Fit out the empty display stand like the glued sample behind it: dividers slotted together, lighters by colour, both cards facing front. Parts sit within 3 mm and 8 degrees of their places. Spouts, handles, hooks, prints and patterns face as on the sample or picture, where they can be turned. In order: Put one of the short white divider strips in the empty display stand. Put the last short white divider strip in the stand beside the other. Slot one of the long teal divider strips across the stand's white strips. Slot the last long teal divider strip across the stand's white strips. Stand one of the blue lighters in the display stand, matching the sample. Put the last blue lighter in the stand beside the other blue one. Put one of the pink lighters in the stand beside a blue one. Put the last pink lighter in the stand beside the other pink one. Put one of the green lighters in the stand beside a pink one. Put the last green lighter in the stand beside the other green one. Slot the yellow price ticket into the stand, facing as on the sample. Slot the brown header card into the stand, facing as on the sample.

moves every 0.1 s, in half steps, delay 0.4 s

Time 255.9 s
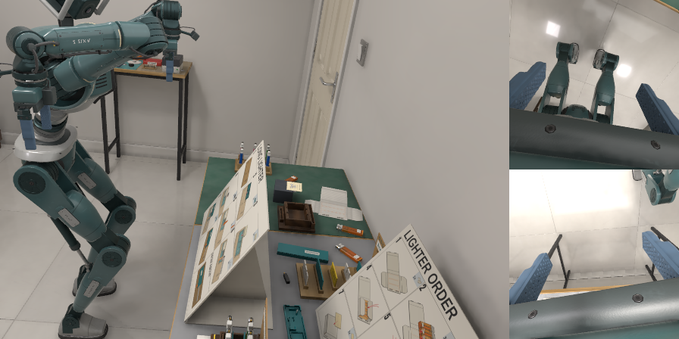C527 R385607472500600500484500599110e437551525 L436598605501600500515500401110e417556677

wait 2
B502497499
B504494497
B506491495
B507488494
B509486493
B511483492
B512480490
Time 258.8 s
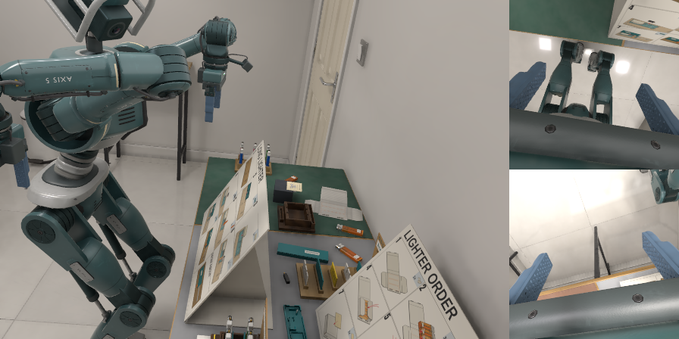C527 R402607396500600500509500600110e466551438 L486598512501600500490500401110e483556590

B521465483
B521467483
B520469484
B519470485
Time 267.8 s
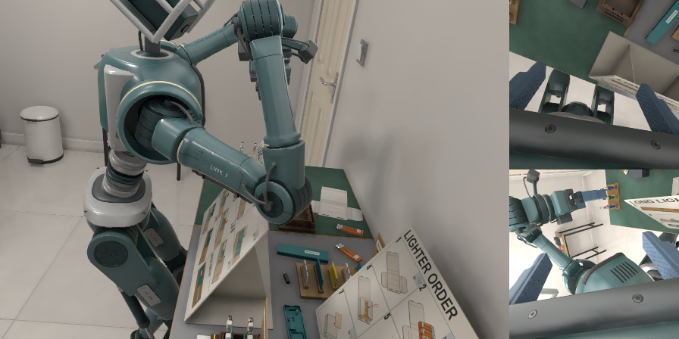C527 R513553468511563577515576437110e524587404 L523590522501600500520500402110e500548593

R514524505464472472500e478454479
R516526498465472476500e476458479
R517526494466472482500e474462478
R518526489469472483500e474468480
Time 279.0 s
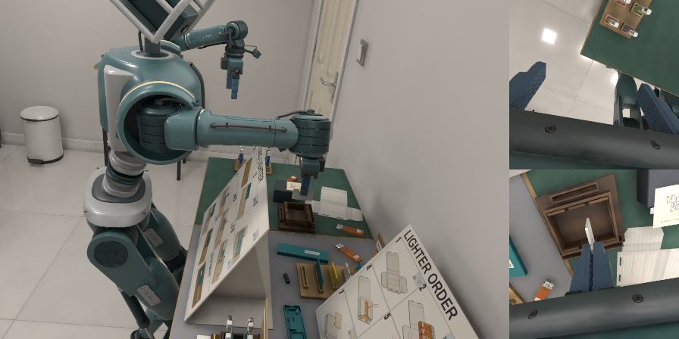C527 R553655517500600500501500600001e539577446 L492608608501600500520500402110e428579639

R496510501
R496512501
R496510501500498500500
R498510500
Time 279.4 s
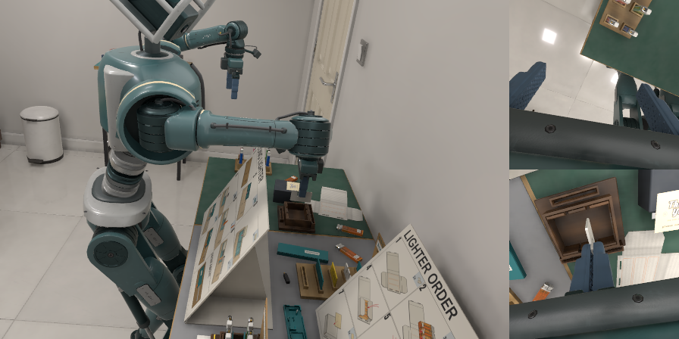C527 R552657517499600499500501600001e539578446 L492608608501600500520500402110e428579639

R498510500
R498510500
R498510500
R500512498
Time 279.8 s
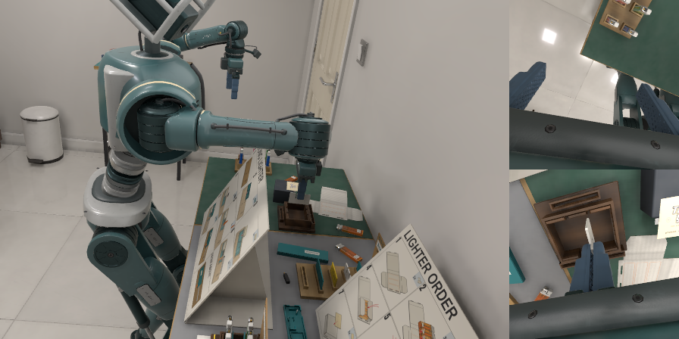C527 R551659517499600499499501600001e539580447 L492608608501600500520500402110e428579639

R500512498
R500512500
R500510500
R500510500
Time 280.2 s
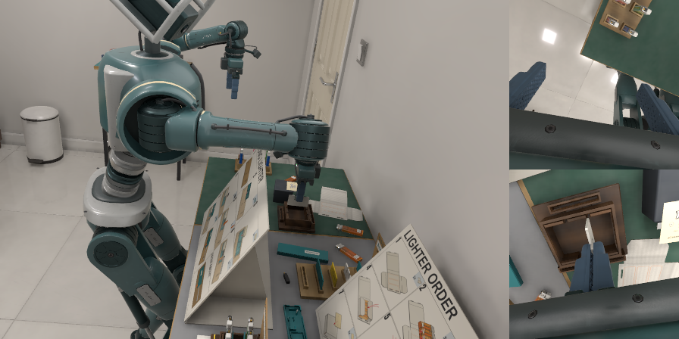C527 R551662517499600499499501600001e539581447 L492608608501600500520500402110e428579639

R500510500
R500512500
R500512500
R500510500
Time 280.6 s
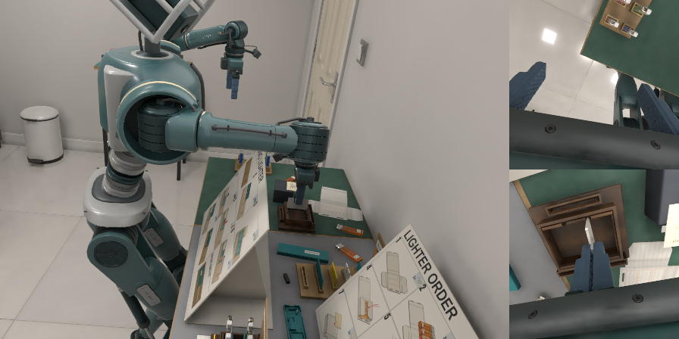C527 R551664517499600500499500600001e539582448 L492608608501600500520500402110e428579639

R500510498
R500512498
R500512498
R500510500
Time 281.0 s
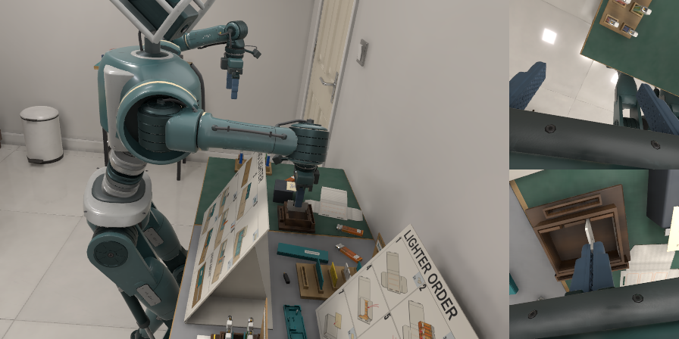C527 R551666517499600500499500600001e539584448 L492608608501600500520500402110e428579639

R500506500
R500504500
R500502498500500500510
R500502498498500500508
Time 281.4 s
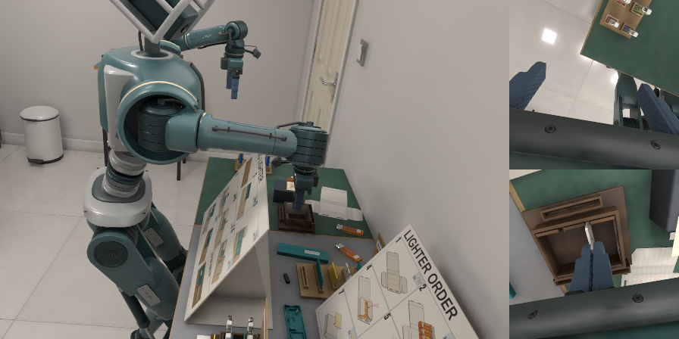C527 R551669517499600500499500600001e539585448 L492608608501600500520500402110e428579639

R500502500
R500500502500500500500
hold
hold
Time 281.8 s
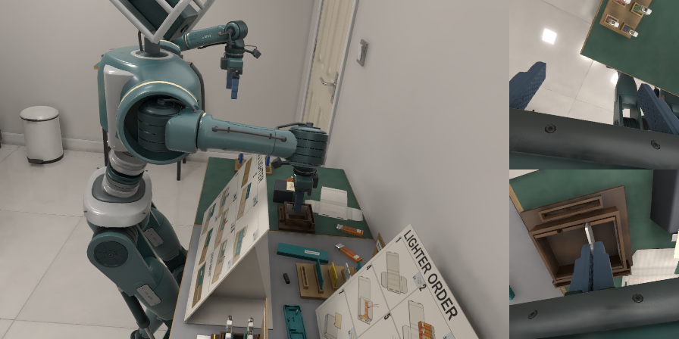C527 R551669517499600499499501600010e539585448 L492608608501600500520500402110e428579639

R500488500e500484502
R500474500e500476494
R501460496500508500500
R504456484500516500500
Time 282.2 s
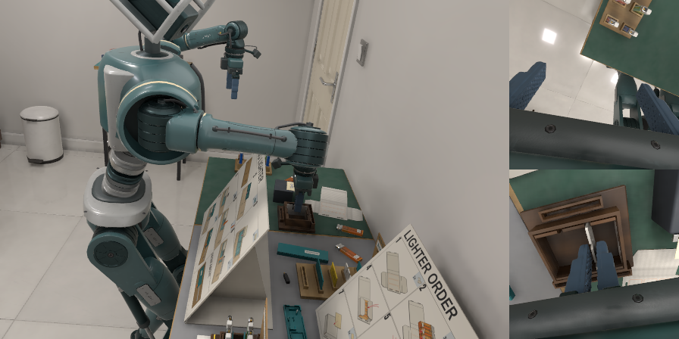C527 R551669517499600499499501600009e539585449 L492608608501600500520500402110e428579639

R513462468500524500500
R519476452500532500507
R521488443500536500500
R522494441500536500500
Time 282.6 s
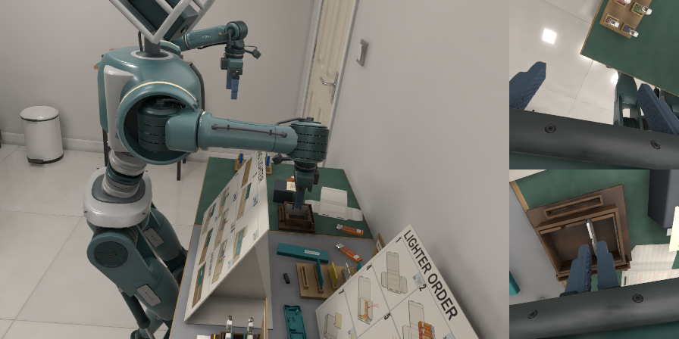C527 R551662515499600499505501600009e539580446 L492608608501600500520500402110e428580639

R522496441500534500500
R522498441500534500500
R522500439500536500500
R522500441500536500500
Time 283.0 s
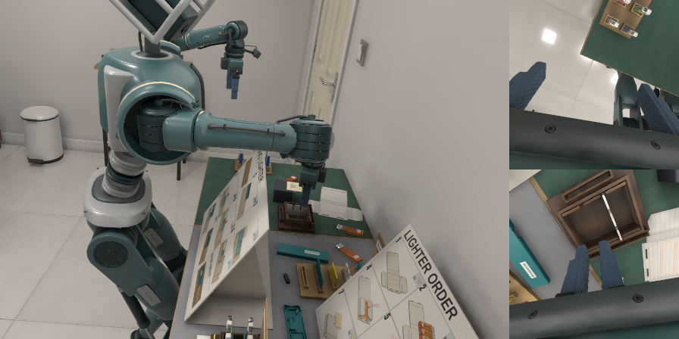C527 R556658504499600499530501595016e537577435 L492608608501600500520500402110e428580639

R522498441500536500500
R522496441500536500500e483490459
R520498441500534500500
R522498439500534500500
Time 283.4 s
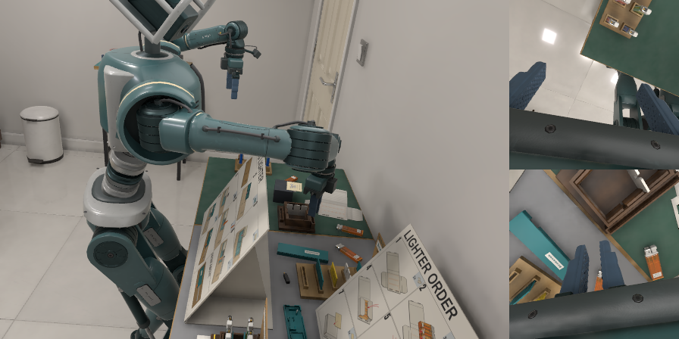C527 R561658491499600499555501584016e535577425 L492608608501600500520500402110e428580639

R522498439500534500500
R522498441500536500500
R522498441498536500500
R520496441498534500500
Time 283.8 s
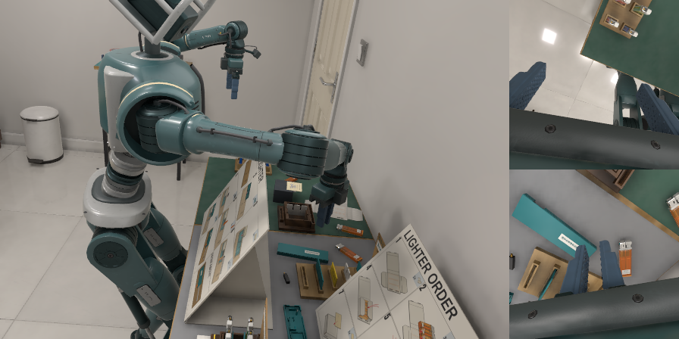C527 R565657479499600500573501568016e531576416 L492608608501600500520500402110e428580639

R522496441500534500500
R520500441500534500500
R520502441500536500500e484496477
R519506444500534500500
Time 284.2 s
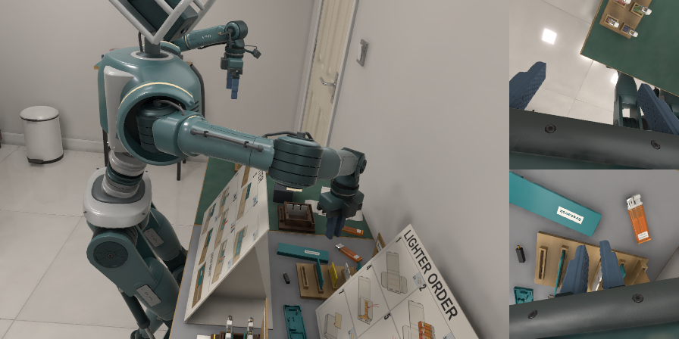C527 R570657464499600499590501543016e527576409 L492608608501600500520500402110e428580639

R517512454500528500500
R513520468500522500500
R508518482500516498500
R502514493498510500500
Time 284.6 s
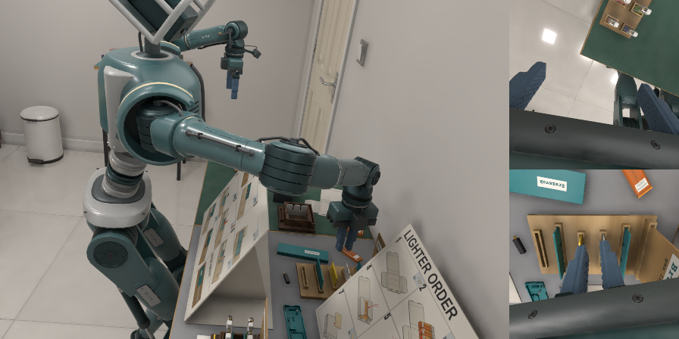C527 R575657451499600500598501518016e523576403 L492608608501600500520500402110e428580639

R500508498
hold
hold
hold
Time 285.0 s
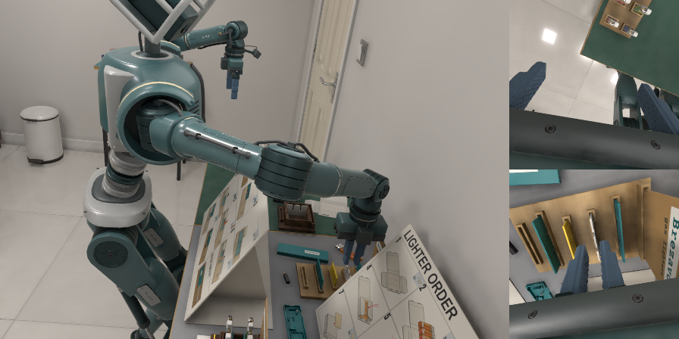C527 R577660447499600500600501505016e523578403 L492608608501600500520500402110e428580639

R502508501
R502520500501502498500
R502530500
R500534498500500500500
R500530500
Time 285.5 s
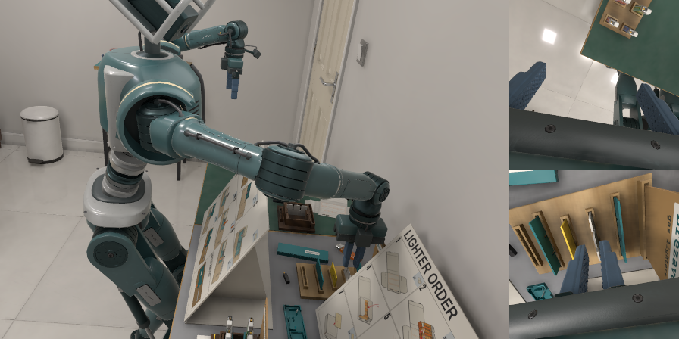C527 R577661447498600499600502504016e523579403 L492608608501600500520500402110e428580639

R500520500
R500510500
hold
hold
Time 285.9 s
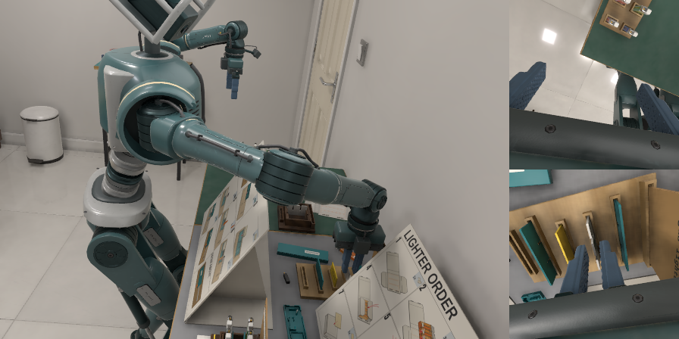C527 R577668447499600500600501504016e524582404 L492608608501600500520500402110e428580639

R500500500500500500485
hold
hold
hold
hold
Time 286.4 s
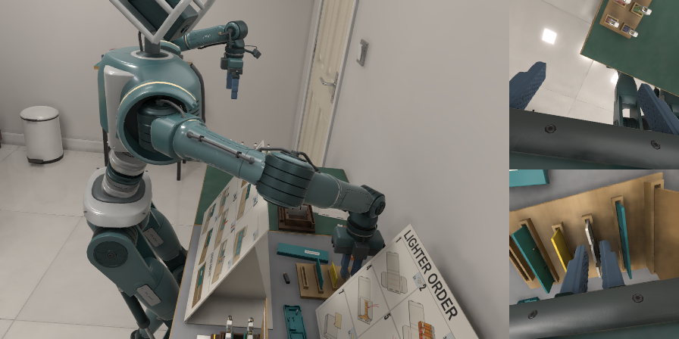C527 R577670447499600500600501504016e524582404 L492608608501600500520500402110e428580639

hold
R500486500
R500474500500498500500
R497462505500490500500
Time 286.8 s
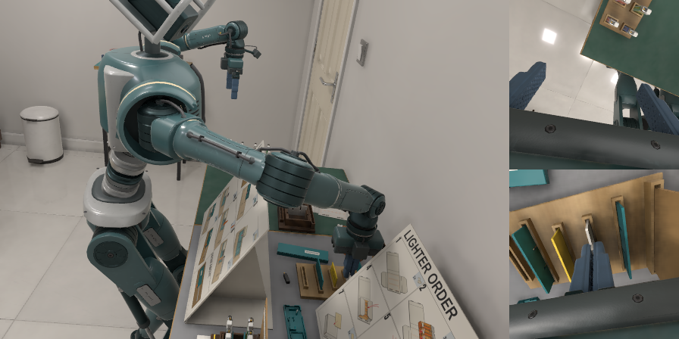C527 R577670447499600500600501504001e524582404 L492608608501600500520500402110e428580639

R495456512500482500500
R490456527500474500500
R484464543500466500500
R480474551500464500500e510480516
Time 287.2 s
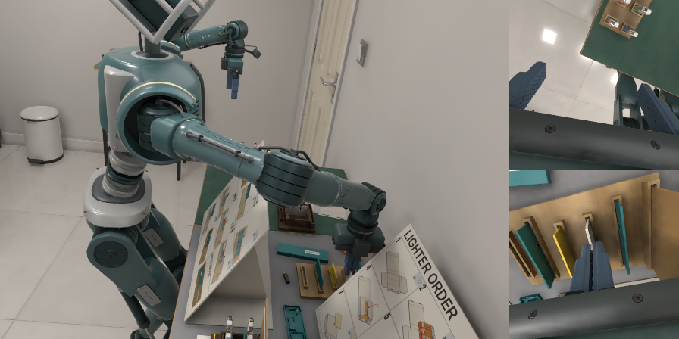C527 R577665447499600499600501507001e523580403 L492608608501600500520500402110e428580639

R478482553500464500500e513486519
R479488555500466500500e514490521
R477492557500466500500e514494521
R477494555500464500500
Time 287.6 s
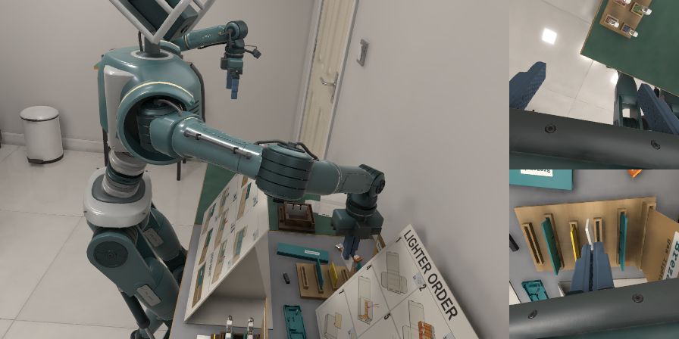C527 R574657454500600500596500527001e524576404 L492608608501600500520500402110e428580639

R477496555500464502500
R477496557500464502500
R477494557500466500500
R477494555500466500500
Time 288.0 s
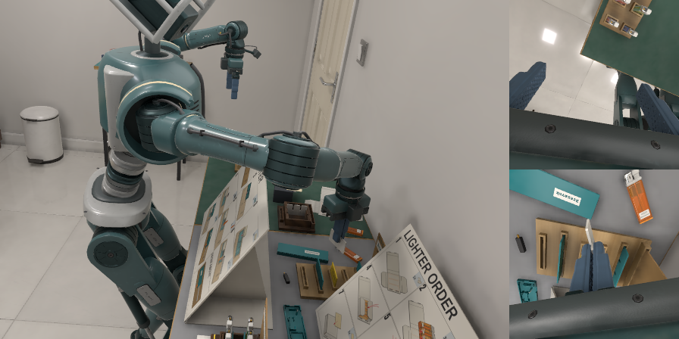C527 R569654467500600500584500555001e527575409 L492608608501600500520500402110e428579639

R477496555500464500500
R477496557500464500500
R477496557500464500500
R477496555500466500500e515494542
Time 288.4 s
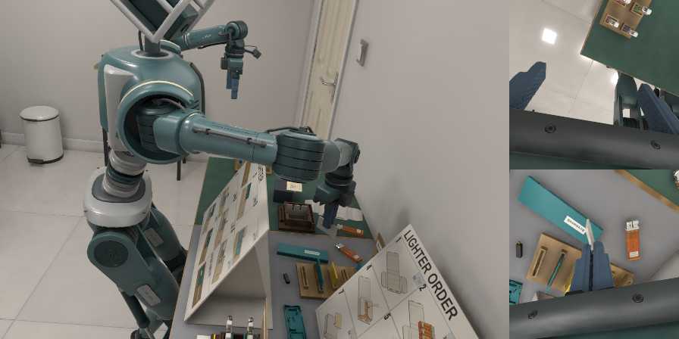C527 R564653478499600500568501573001e531575416 L492608608501600500520500402110e428579639

R477498555500466500500e513490544
R477500555500464500500e513500544
R477506555500464500500e511504545
R479514555502466500500e511510543
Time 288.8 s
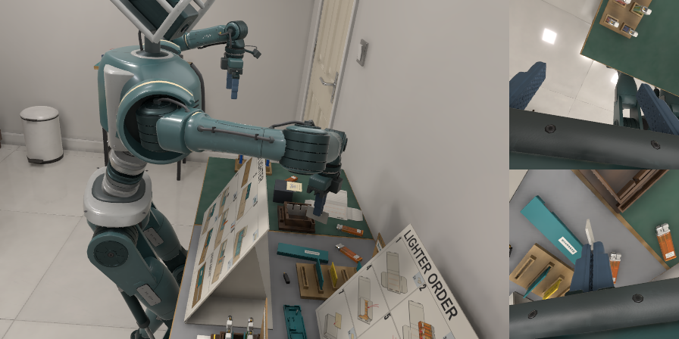C527 R558653492499600499543501590001e534574425 L492608608501600500520500402110e428579639

R482520550500468500500
R486526534500472500500
R490532519500476500500
R496526509500486500500
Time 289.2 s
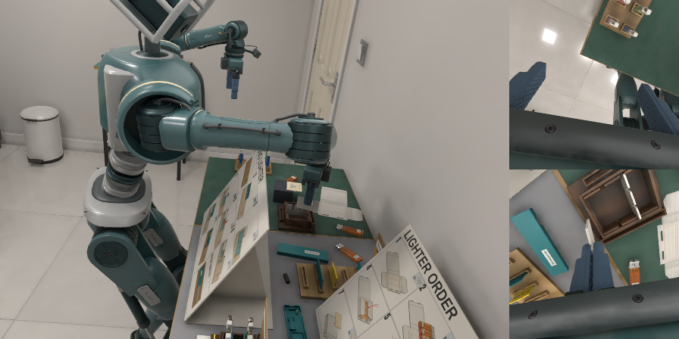C527 R554654503500600499520501598001e537575435 L492609608501600500520500402110e428580639

R500518502500494500500
R500510500
hold
hold
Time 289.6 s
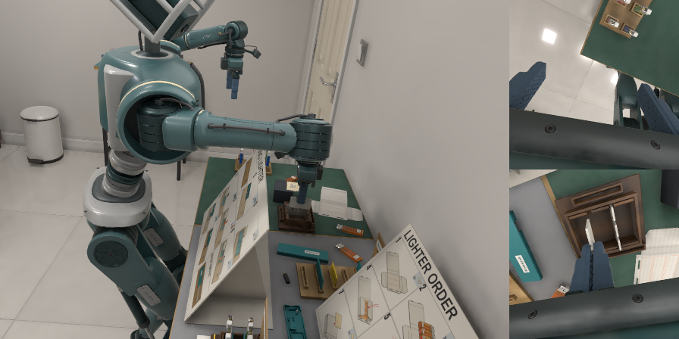C527 R551660510499600499499501600001e538578440 L492608608501600500520500402110e428579639

hold
R500502500
R500506498
R498510499
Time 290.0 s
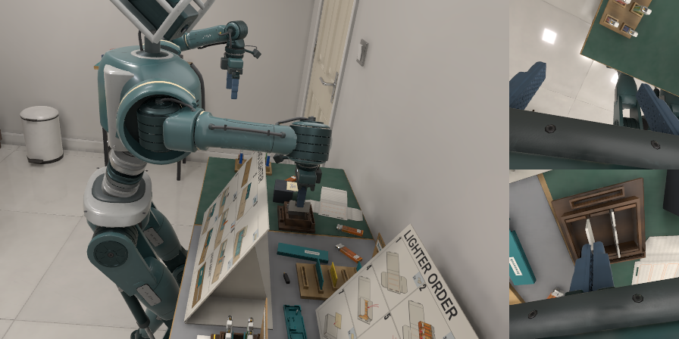C527 R551661510499600499498501600001e538579440 L492608608501600500520500402110e428579639

R498510500
R500510500
R502512500
R500512500
R500512500
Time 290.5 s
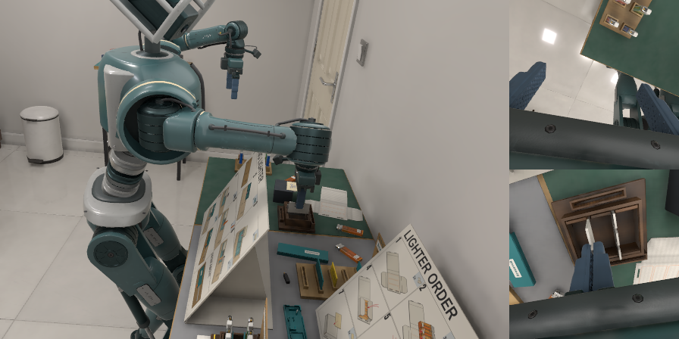C527 R550663510499600499498501600001e538580441 L492608608501600500520500402110e428579639

R500512500
R500510500
R500510500
R500510500
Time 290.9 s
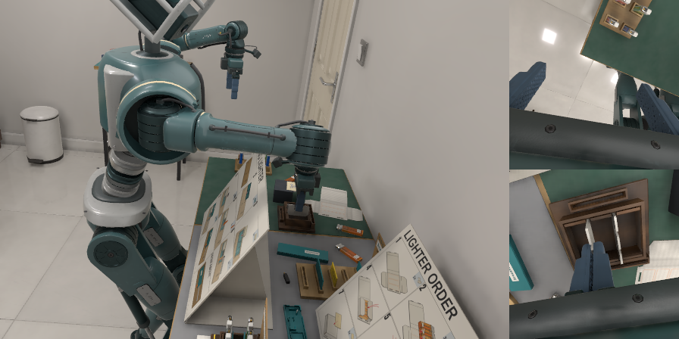C527 R550665510499600499498501600001e538582441 L492608608501600500520500402110e428579639

R500510500
R500510500
R500508500
R500506500
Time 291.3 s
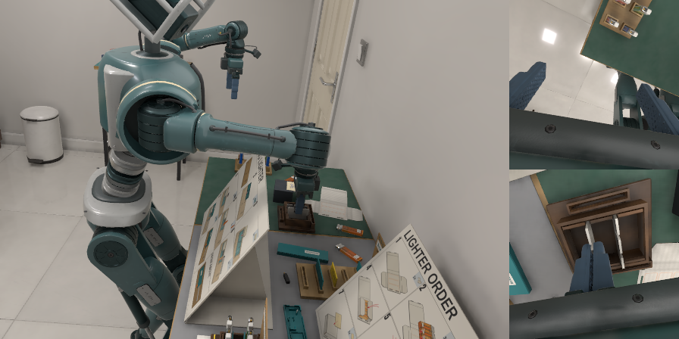C527 R550668510499600499498501600001e538583441 L492608608501600500520500402110e428579639

R500504500500500500510
R500504500500500500508
hold
hold
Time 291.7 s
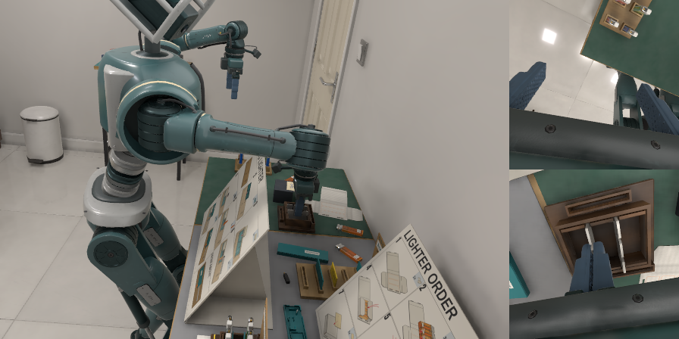C527 R550669510499600499498501600001e538584442 L492608608501600500520500402110e428579639

hold
hold
R500486500
R500474500500502500500
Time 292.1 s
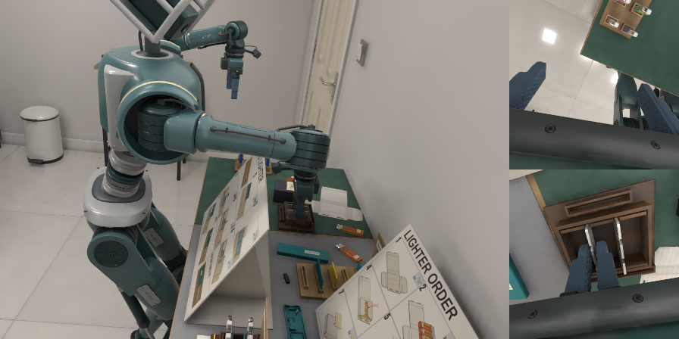C527 R550670510499600499498501600009e538584442 L492608608501600500520500402110e428579639

R501462496500508500500
R501456487500516500500
R503464472500526500500
R506476457500532500507
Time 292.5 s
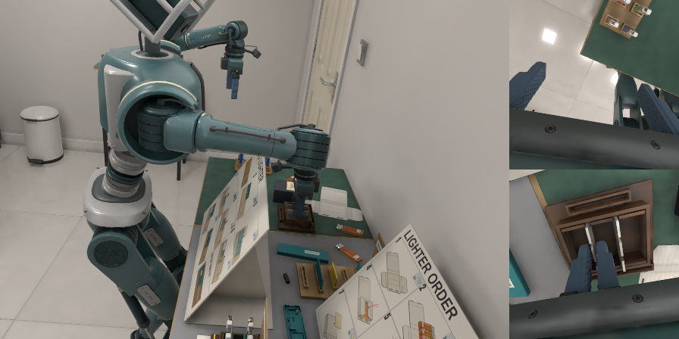C527 R550666509499600499500501600009e538583441 L492608608501600500520500402110e428579639

R508486449500534500500e490484451
R507494445500536500500e488488452
R507498445500536500500e486490452
R507498445500534500500
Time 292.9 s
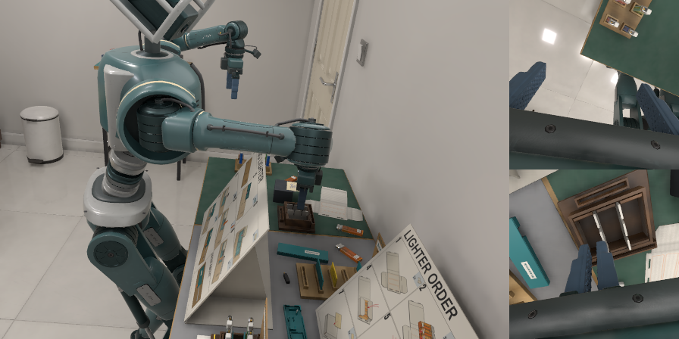C527 R551659502500600499520501598014e537578434 L492608608501600500520500402110e428579639

R507496447500534500500
R507498445500536500500
R507498445500536500500
R507498447500536500500
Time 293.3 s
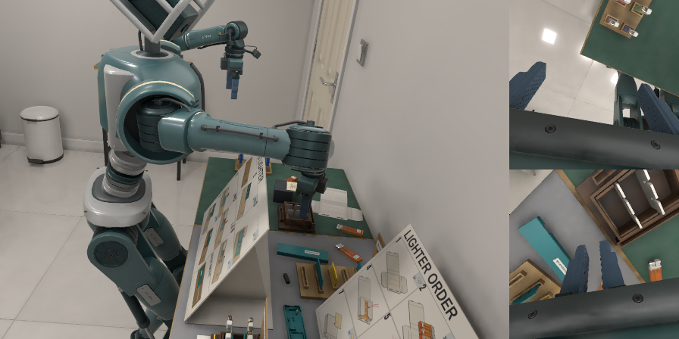C527 R553658490500600500546500589016e534576424 L492608608501600500520500402110e428579639

R507498445500536500500
R507498445500534500500
R507498445500534500500
R507498445500536500500
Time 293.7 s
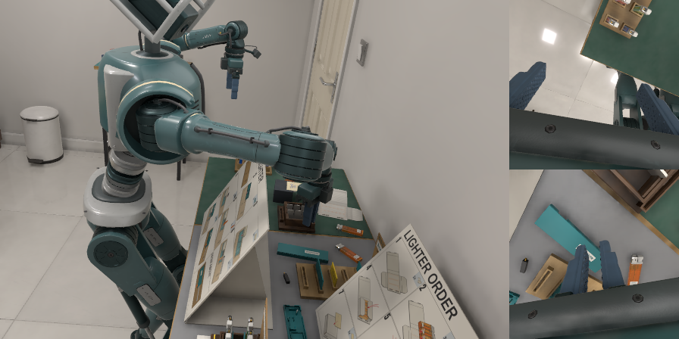C527 R554657480500600500566500575016e530576413 L492608608501600500520500402110e428579639

R507498447500536500500e475494467
R507498445499534502500
R507498445499534502500
R507500445500536500500
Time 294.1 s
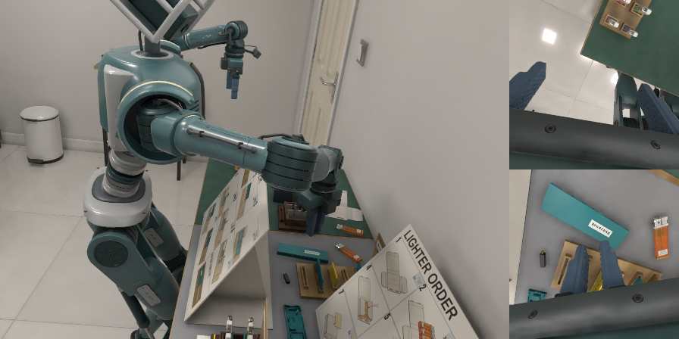C527 R556657466500600500586500552016e524576404 L492608608501600500520500402110e428579639

R507504447500534500500
R506508451500532500500
R506514459500530500500
R505518470500524500500
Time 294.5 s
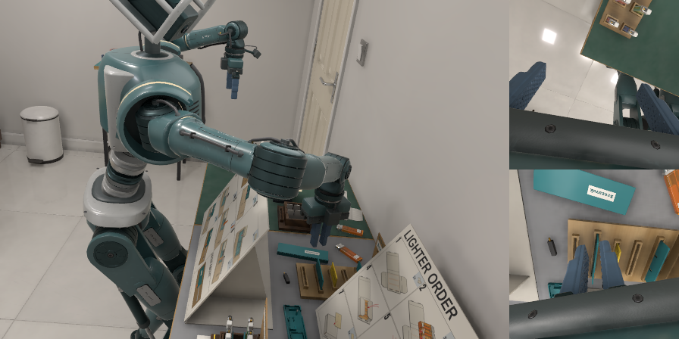C527 R558657454499600500596501527016e518576397 L492608608501600500520500402110e428580639

R502516485500516500500
R500512494500510500500
hold
R500502500
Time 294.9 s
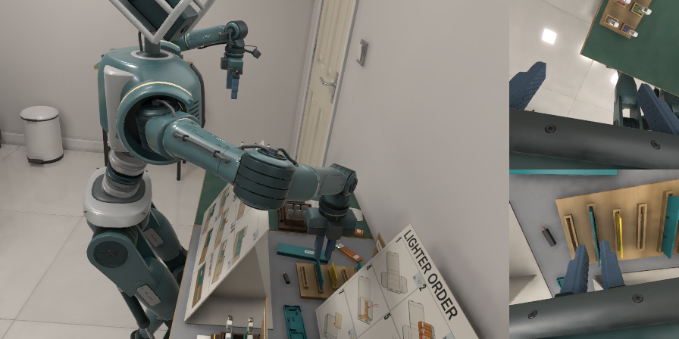C527 R559660446499600500600501507016e514578393 L492608608501600500520500402110e428580639

hold
hold
R500508502
R501518504498500500500
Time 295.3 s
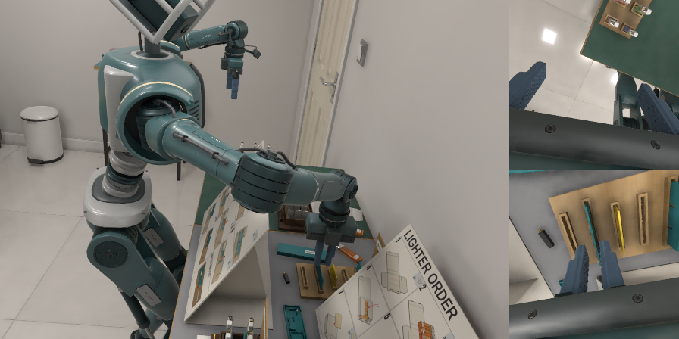C527 R559661446499600500600501504016e514578392 L492608608501600500520500402110e428580639

R500528502
R500530500
R498526500
R500518500
hold
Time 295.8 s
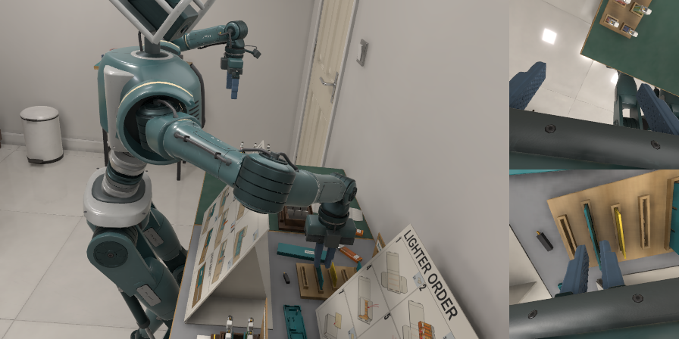C527 R559665446499600499600501504016e515579394 L492608608501600500520500402110e428580639

R500502500
R500500500500500498485
hold
R500500500500500500500
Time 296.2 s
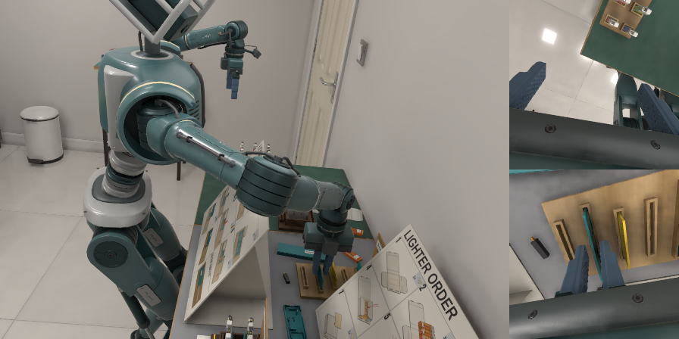C527 R559669446499600499600501504016e516581394 L492608608501600500520500402110e428580639

hold
hold
hold
R500486500e498488499
